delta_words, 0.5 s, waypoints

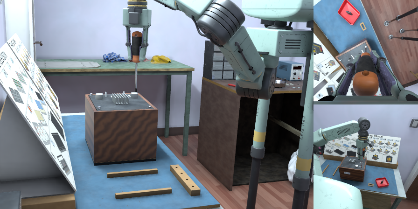R -62 136 1247, 0 100 0, 98 -1 -20, 28. Base. Camera 441, 1 24 97, 100 -4 0

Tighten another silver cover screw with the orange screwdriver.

R down 6 cw 17 close 28 B500500500
